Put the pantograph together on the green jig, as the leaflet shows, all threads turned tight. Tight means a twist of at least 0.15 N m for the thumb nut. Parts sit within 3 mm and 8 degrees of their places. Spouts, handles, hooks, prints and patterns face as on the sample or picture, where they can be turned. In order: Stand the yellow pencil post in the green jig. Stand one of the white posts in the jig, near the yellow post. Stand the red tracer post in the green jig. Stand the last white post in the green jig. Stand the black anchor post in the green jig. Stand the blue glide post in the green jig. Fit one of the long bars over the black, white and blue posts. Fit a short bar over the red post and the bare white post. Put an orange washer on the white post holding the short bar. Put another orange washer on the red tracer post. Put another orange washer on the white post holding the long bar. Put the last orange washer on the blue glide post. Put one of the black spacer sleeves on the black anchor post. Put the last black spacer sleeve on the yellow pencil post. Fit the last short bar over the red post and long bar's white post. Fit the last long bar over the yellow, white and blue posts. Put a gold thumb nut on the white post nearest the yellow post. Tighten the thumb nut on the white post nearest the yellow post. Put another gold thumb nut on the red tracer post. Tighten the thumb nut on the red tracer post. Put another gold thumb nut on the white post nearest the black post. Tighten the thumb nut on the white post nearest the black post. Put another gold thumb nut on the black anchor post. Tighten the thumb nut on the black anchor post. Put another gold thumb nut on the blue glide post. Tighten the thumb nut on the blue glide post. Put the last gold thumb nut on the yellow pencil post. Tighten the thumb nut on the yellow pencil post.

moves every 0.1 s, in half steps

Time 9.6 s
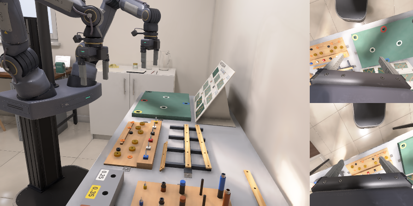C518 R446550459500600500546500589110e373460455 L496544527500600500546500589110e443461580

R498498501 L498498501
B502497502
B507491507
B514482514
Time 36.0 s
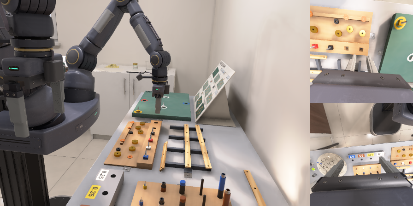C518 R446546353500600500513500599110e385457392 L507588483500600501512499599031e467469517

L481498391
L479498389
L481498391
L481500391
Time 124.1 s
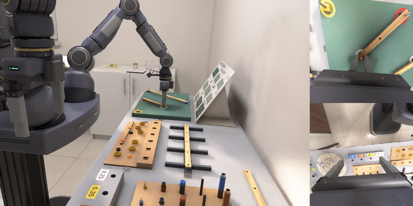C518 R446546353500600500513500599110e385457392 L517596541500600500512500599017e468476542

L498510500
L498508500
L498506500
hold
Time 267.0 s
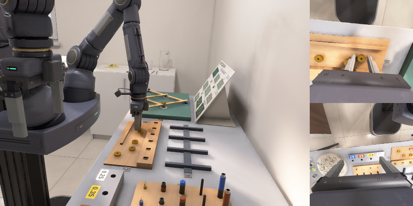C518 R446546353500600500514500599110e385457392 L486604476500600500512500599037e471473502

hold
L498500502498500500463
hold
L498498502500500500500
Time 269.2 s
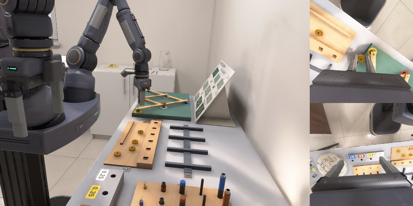C518 R446546353500600500514500599110e385457392 L487588512500600500460500592024e452461530

L502498586500466500500
L502498586500468500500
L502498588500466500500
L502500588502466500500
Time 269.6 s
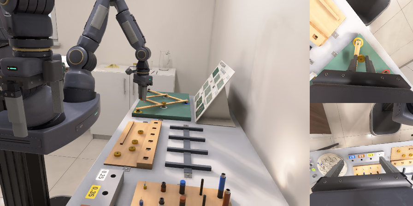C518 R446546353500600500514500599110e385457392 L488587531500600499438501578024e448462537

L500500588502468500500
L502498588500468500500
L502498584500468500500
L502500586502470500500
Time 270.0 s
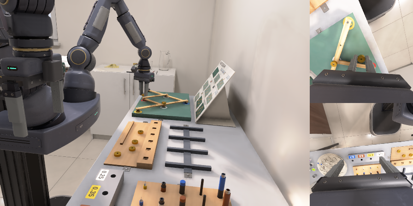C518 R446546353500600500514500599110e385457392 L488587550500600499420500561024e447463542

L500502586502470500500
L500506580500472500500
L500512566500474500500
L501520544500484498500
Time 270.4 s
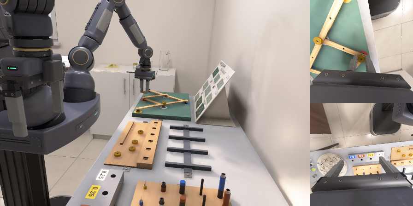C518 R446546353500600500514500599110e385457392 L489589567500600499409500542024e449466547

L499522522500488498500
L498514506500472500500
L498504500502448500500
L500500498502422500500
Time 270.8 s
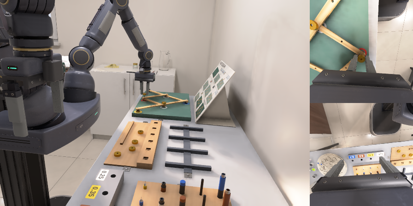C518 R446546353500600500514500599110e385457392 L489592570500600500402500521024e453468547

L498498498500404500500
L498498500498398500500
L498498500500398500500
L498498500500396500500e517500478
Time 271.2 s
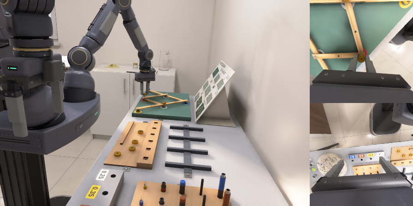C518 R446546353500600500514500599110e385457392 L489592570500600500410500457024e457468542

L498500500500396500500
L498500500500396500500
L500498500500400500500
L498498500500414500500
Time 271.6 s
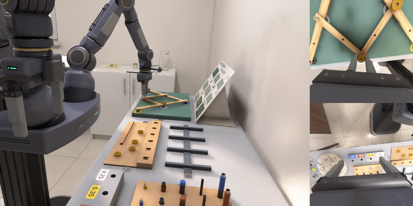C518 R446546353500600500514500599110e385457392 L489592570500600500475500403024e461469537

L498498500500434500500
L498500500500462500500
hold
L498498500
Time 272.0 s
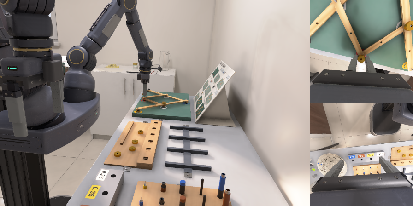C518 R446546353500600500514500599110e385457392 L489593570500600500507500400024e464469534

hold
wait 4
L498500500
hold
L496504500500498500500
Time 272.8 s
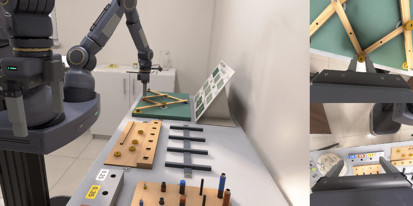C518 R446546353500600500514500599110e385457392 L489593570500600500507500400024e464469534

L496506500
L498508500
L498508500
L498506500
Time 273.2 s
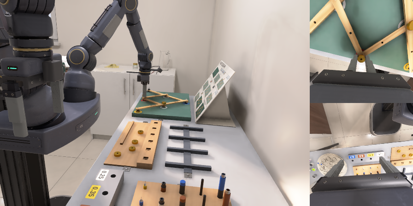C518 R446546353500600500514500599110e385457392 L489595570500600500507500400024e465470534

hold
L498500500
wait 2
L498500500500526500500
L498500500500556500500
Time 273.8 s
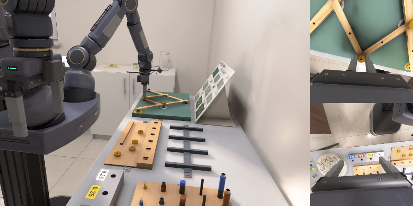C518 R446546353500600500514500599110e385457392 L489595570500600500505500400024e465470535

L498500500500580500500
L498500500500594500500
L498500500500600500500
L498500500500604500500
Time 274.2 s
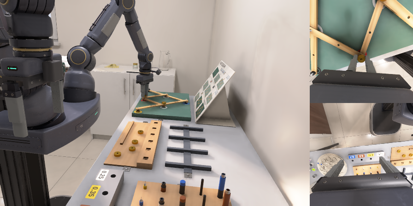C518 R446546353500600500514500599110e385457392 L489595570500600500438500422024e461469540

L496500500500602500500
L498500500498602500500
L498500500498602500500
L498500500500604500500
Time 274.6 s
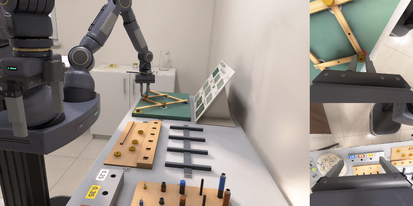C518 R446546353500600500514500599110e385457392 L489595570500600500403500478024e456469546

L496500500500604500500
L498500500500600500500
L498500502500602500500
L498500502500602500500
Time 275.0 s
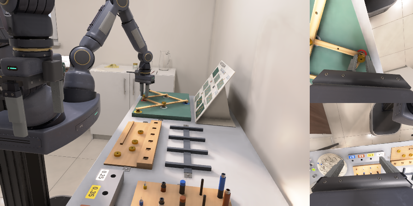C518 R446546353500600500514500599110e385457392 L488595570500600500415500553024e453469551

L498500502500602500500
L498500502500604500500
L498500502500604500500
L498500502500602500500
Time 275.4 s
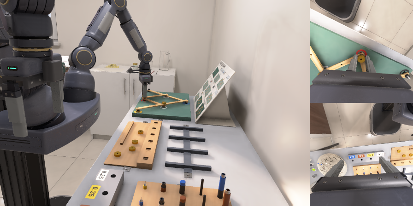C518 R446546353500600500514500599110e385457392 L488595570500600499486501599024e449470555

L498500500502602500500e484506522
L498500500502604498500
L498500500500602500500
L500500500500600500500
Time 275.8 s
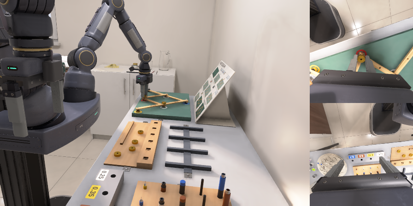C518 R446546353500600500514500599110e385457392 L488595570500600500558500581024e446471560

L500500500500604500500
L500500500500602500500
L498500500500604500500
L498500500500602498500
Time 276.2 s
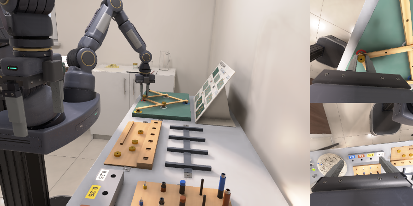C518 R446546353500600500514500599110e385457392 L489595570500600500599500516024e443473563

L498500500500584500500
L498500500500564500510
L498500500500536500508
L498500500500512500500
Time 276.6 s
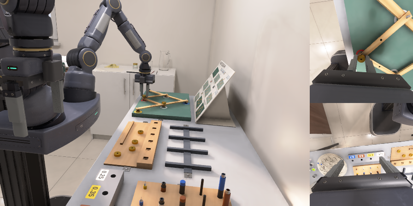C518 R446546353500600500514500599110e385457392 L489595570500600500595500468024e442474565

L498500500500502500500
L500500500500494500500
L498498500500472500500
L498498500500448500500
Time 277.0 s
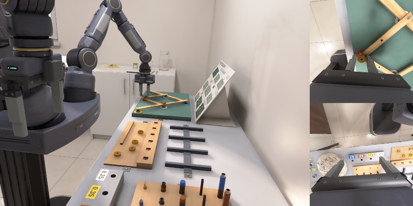C518 R446546353500600500514500599110e385457392 L488595570500600500597500476032e442474565

L500498498500422500500
L498498500500404500500
L498498500500396500500
L498498500500396500500
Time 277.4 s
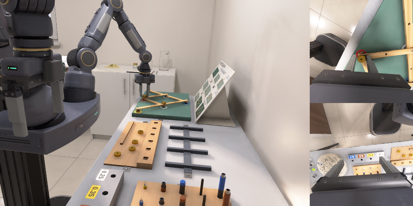C518 R446546353500600500514500599110e385457392 L488595570500600500591500541032e444472562

L498500500500394500500
L498500498500396500500
L498498498500394500500
L498498500500394500500
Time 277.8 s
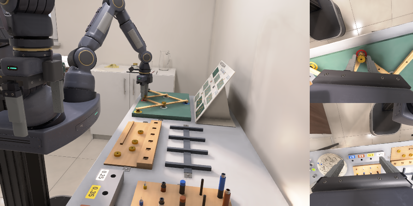C518 R446546353500600500514500599110e385457392 L488595570500600500535500594032e447471558

L498498500500394500500
L498500498500396500500
L498500498500396500500
L500498500500396500500
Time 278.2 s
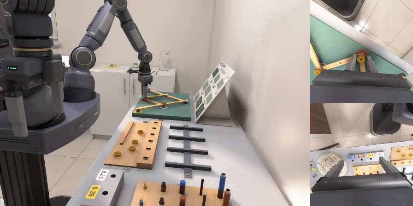C518 R446546353500600500514500599110e385457392 L488595570500600500457500590032e451470554

L500498500500396500500e510498486
L500498500500396500500
L498500500500396500500
L498500500500396500500
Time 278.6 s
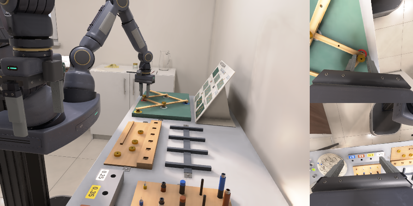C518 R446546353500600500514500599110e385457392 L489595570500600500406500533032e454469550

L498498500500396500500
L498498500500394500500
L498498500500398500500
L498500500500396500500
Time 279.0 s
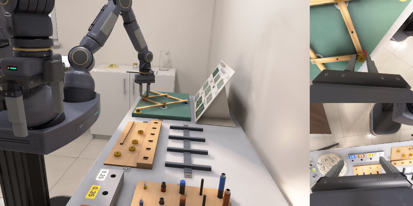C518 R446546353500600500514500599110e385457392 L488595570500600500410500456032e458469544

L498500500500394498500
L498498500500396498500
L498498500500394500500
L500498500500396500500
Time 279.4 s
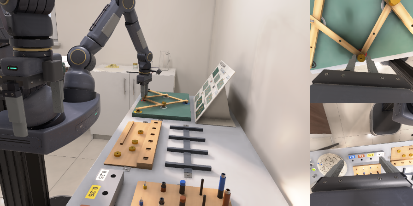C518 R446546353500600500514500599110e385457392 L488595570500600500469500405032e462470538

L500500500500414500500
L498500500500436500500
L496498500500464500500
hold
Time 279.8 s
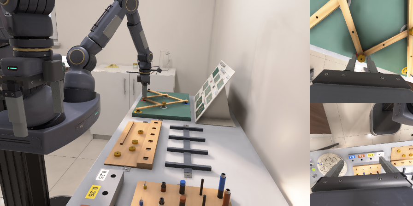C518 R446546353500600500514500599110e385457392 L489595570500600500519500402032e466471534

hold
L500500500500502500469
hold
hold
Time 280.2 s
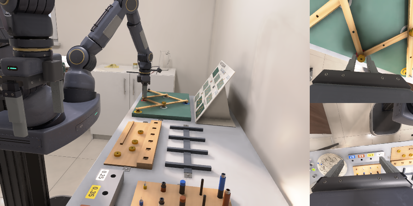C518 R446546353500600500514500599110e385457392 L489595570500600500519500402032e466471534

hold
hold
hold
hold
hold
